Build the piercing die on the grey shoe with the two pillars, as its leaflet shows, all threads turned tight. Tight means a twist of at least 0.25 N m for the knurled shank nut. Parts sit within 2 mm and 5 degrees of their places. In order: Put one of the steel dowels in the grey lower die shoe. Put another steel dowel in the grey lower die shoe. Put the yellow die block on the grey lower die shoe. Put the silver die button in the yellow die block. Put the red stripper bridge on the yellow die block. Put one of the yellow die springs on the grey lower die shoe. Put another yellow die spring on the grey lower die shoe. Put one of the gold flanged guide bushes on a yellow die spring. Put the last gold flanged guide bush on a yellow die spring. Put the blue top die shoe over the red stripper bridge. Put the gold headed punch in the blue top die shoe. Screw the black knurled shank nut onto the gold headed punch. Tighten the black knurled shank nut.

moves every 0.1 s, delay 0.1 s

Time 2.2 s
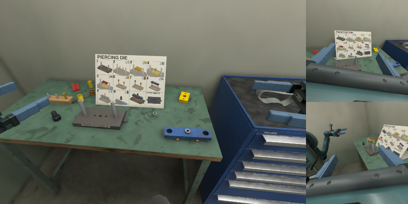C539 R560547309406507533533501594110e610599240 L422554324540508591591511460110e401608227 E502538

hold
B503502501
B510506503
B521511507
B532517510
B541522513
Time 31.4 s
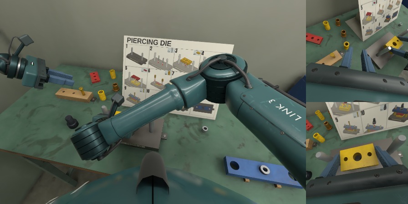C548 R478602325517564575598500478092e537548307 L429583350567564537549500413024e387585265 E500547

hold
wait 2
R501498500
R502499501501501500500e501495501
R503500503e500491501
R504500504501501500500e501491501
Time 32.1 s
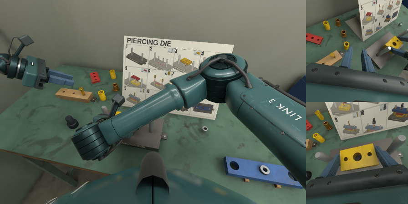C548 R478602325517563575597500478092e537546307 L429582350567564537549500413024e387585265 E500547

R504500503501501501500e499493500
R502502501
R501503500
R500504500
R500504499
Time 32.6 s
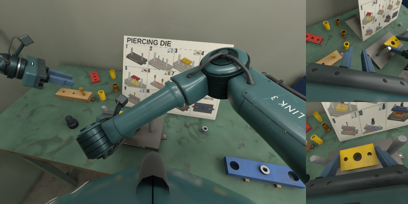C548 R480604327517563576597501477092e537545307 L429583350567564537549500413024e388585264 E500547

R500504499
R500504499
R500504499
R500504499
R500504499
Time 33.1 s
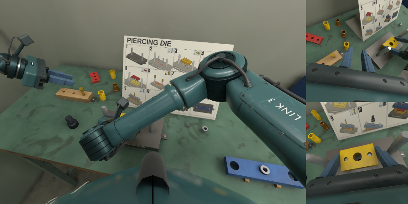C548 R480607327517563576597501477092e537547307 L429583350567564537549500413024e387585265 E500547

R500504499
R500504499
R500504499
R500504499
R500504499
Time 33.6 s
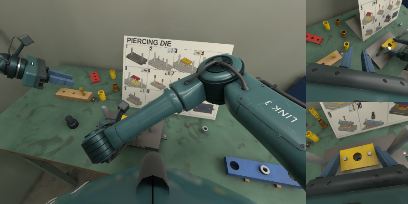C548 R480611327517563576597501477092e537549307 L429583350567564537549500413024e387585265 E500547

R500504499
R500504499
R499504499
R499503499
R500501499
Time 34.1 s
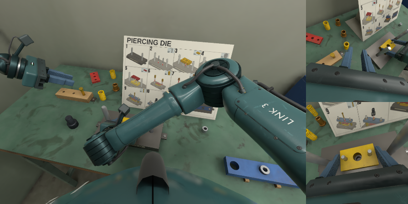C548 R480613327518563576597501477092e536550306 L429583350567564537549500413024e387585265 E500547

hold
hold
R500501500500500500513
R499499499
R499489499500499500500
R499476498500498500500
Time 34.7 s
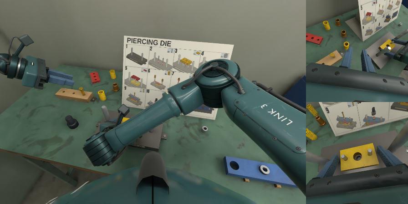C548 R479612326517563576597501477105e536550306 L429583350567564537549500413024e388585265 E500547

R499462499500497500500
R500455500500495500500
R503454505500494500500
R507458510500493499500
R515469515499492499500
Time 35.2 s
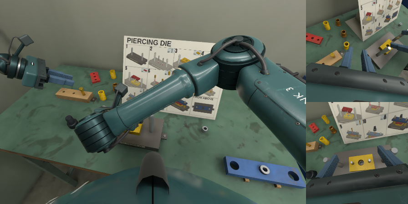C548 R480590328510563577599501486105e544536309 L429583350567564537549500413024e387585265 E500547

R523480518499491500500
R535490519499491500500e551482501
R543496518500491500500
R548500514500492500500
R551502510499493500500
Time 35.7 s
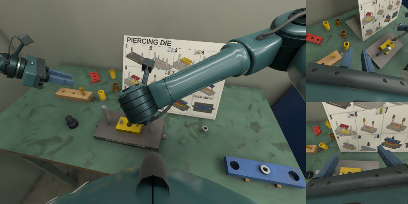C548 R499584337498563577600501503105e571528308 L429582350567564537549500413024e387585265 E500547

R552502506499494500500
R552500505500495500500e561495476
R552499503500496500500e559494470
R552498501499496500500
R549496500499496500500
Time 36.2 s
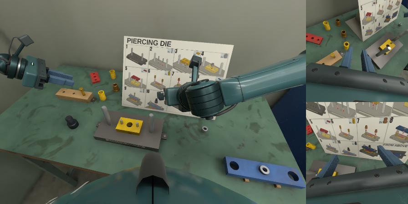C548 R527585339490564576599501512105e604527293 L429583350567564537549500413024e388585265 E500547

R545495500
R535495500500498499500e534500465
R523496500e520499476
R512498500e511499487
R504500500500500500500
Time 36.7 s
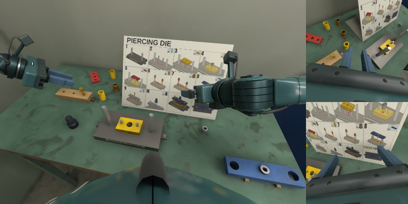C548 R543582338488564576599500516105e619528277 L429582350567564537549500413024e387585265 E500547

hold
hold
R500492500500500500460
R500484500500500500460
R500481500500500500460
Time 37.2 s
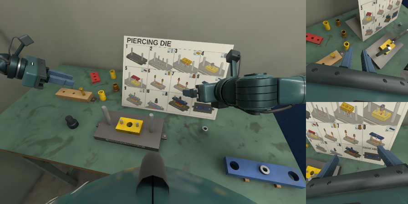C548 R543580338488564576599500516095e620527276 L429583350567564537549500413024e387585265 E500547

R500484501500500500460
R500491501500500500460
R500497500500500500467
hold
hold
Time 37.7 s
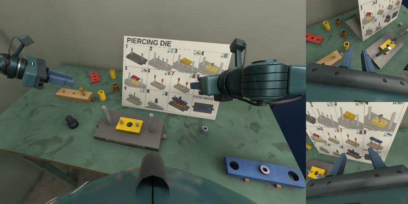C548 R543575338487564575599500517050e620525275 L429583350567564537549500413024e387585265 E500547

hold
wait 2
B499502498
B498506495
B498510491
B497515487
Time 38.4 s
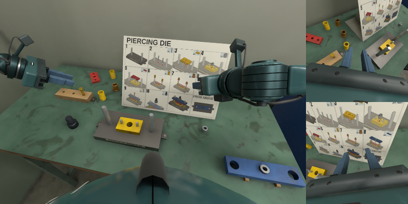C548 R543575338487564575599500517044e619525275 L429583350567564537549500413024e387585265 E500547

B496519484
B495523481
B495527478
B495530475
B494533472
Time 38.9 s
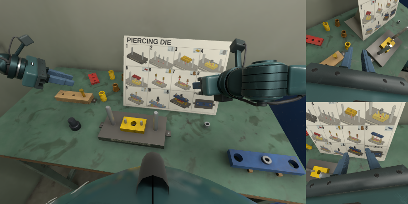C548 R543575338487564575599500517044e619525274 L429583350567564537549500413024e386585265 E500547

B493535471
B493536470
B493538468
B493539467
B493540466
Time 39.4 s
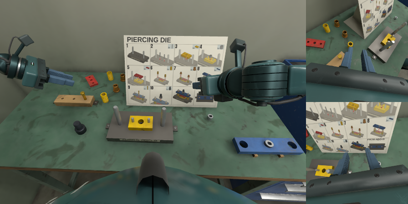C548 R543575338487564575599500517044e619525273 L429583350567564537549500413024e386585266 E500547

B493539467
B493539467
B493538468
B493536470
B494533472
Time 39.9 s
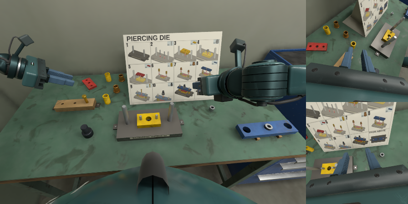C548 R543575338487564575599500517044e619525274 L429583350567564537549500413024e386585265 E500547

B494531474
B495528476
B495525479
B496521482
B496517486
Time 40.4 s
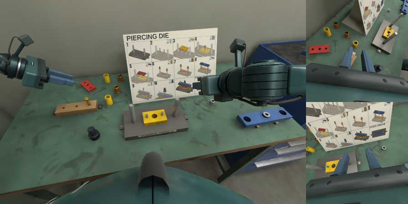C548 R543575338487564575599500516044e620525274 L429583350567564537549500413024e387585265 E500547

B497513489
B498509492
hold
hold
hold
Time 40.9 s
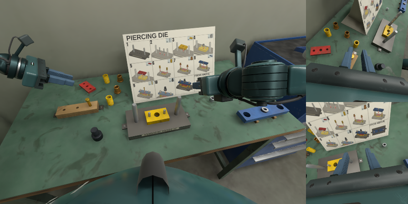C548 R543575338487564575599500516044e620525275 L429583350567564537549500413024e388585265 E500547

hold
hold
R500501500 L500501500
R500507500e500507500 L500507500e500507500
R500515500e500515500 L500515500e500515500
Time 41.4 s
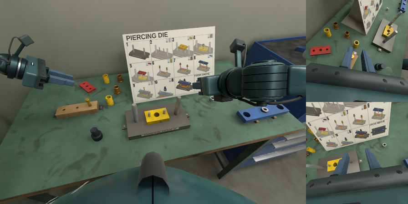C548 R543576338487564576599500516044e620525276 L429583350567564537549500413024e387585265 E500547

R500522500e500521500 L500522500e500521500
R500521500e500522500 L500521500e500522500
R500517500e500519500 L500517500e500519501
R500509500 L500509500e500511501
hold
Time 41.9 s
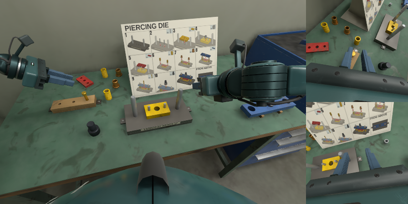C548 R543575338487564575599500516044e620525275 L429582350567564537549500413024e388585265 E500547

hold
R509506506
R518514513500501500500
R528520520
R534524524501502500500
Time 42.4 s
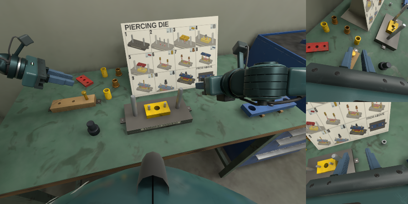C548 R549580343488564576599500516044e623529272 L429582350567564537549500413024e388585265 E500547

R539526527502502500500e511513484
R540526528502502500500e507510488
R539524526501503501500
R535522524501503501500
R526519519502503500500
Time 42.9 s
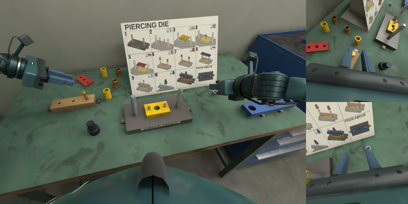C548 R570593356491562578599501511044e627535266 L429582350567564537549500413024e388585265 E500547

R514516513
R505510506
R501503502
hold
hold
R501508507
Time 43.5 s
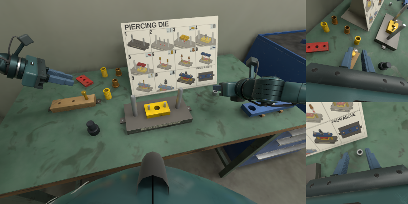C548 R574597360493561579600500509044e627537266 L429582350567564537549500413024e388585265 E500547

R501516513
R501521515
R501521513
R501519510
R500515507
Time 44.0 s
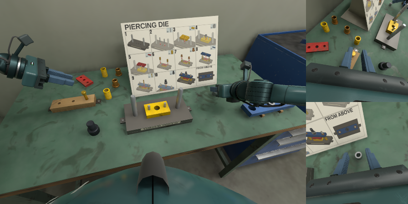C548 R574606366493561579600500509044e624541273 L429582350567564537549500413024e388585265 E500547

hold
R500502501
hold
hold
hold
R500500500500501500460
